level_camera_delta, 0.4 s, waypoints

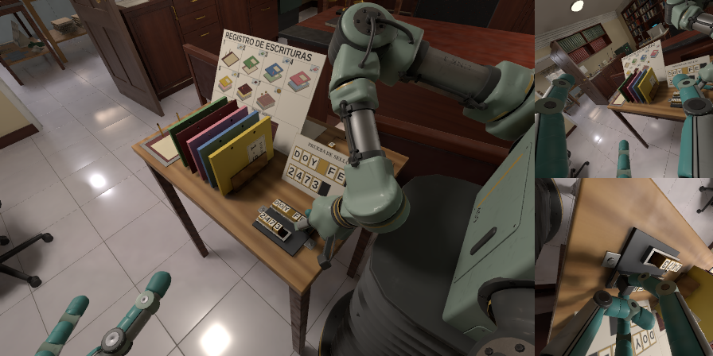R 56 528 329, -34 86 38, -58 -51 64, 27, tips 0 29 102, 14 8 147, -17 9 148. L -206 237 97, 6 7 100, 100 3 -7, 142, tips 0 82 147, 71 -41 147, -71 -41 147. Camera 1411, -6 73 68, 100 8 0

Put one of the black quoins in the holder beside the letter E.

R500500500500500500504i503502500m497502500 L500500501500500500500
